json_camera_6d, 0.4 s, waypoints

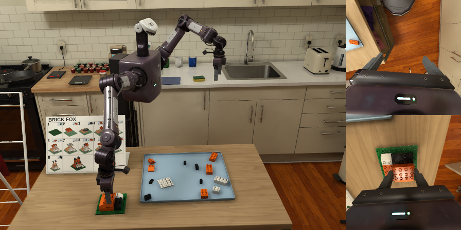R -281 363 1375, 1 90 44, 5 44 -90, 56. L 280 -246 1924, 1 89 45, 31 -43 85, 110. Base. Camera 993, -2 -90 -44
{"right": {"position": [-0.281, 0.363, 1.375], "rotation": [0.998, -0.034, 0.043, 0.054, 0.438, -0.897], "gripper": 0.056}, "left": {"position": [0.280, -0.246, 1.924], "rotation": [-0.950, -0.126, 0.285, 0.311, -0.428, 0.848], "gripper": 0.110}, "base": [0.000, 0.000, 0.000]}

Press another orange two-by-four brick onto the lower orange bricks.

{"right": {"position": [-0.281, 0.371, 1.380], "rotation": [0.998, -0.034, 0.043, 0.054, 0.437, -0.898], "gripper": 0.047}, "left": {"position": [0.280, -0.246, 1.925], "rotation": [-0.950, -0.126, 0.285, 0.311, -0.428, 0.849], "gripper": 0.110}, "base": [0.000, 0.000, 0.000]}
